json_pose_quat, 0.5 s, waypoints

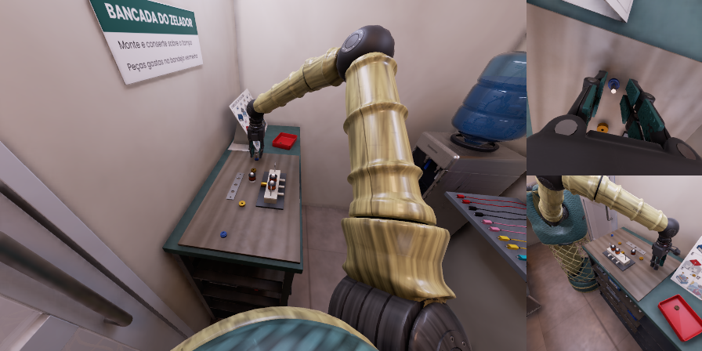R 824 -482 57, 1 1 -100, -69 -73 -1, 34. Head -34 38. Camera 122 -49 544, 65 -44 -62, -56 -83 0
{"arm": {"position": [0.824, -0.482, 0.057], "rotation": [0.004, -0.929, 0.369, -0.002], "gripper": 0.034}, "head": [-0.595, 0.662]}

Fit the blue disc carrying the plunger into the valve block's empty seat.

{"arm": {"position": [0.824, -0.482, 0.035], "rotation": [0.004, -0.929, 0.370, -0.002]}, "head": [-0.594, 0.662]}
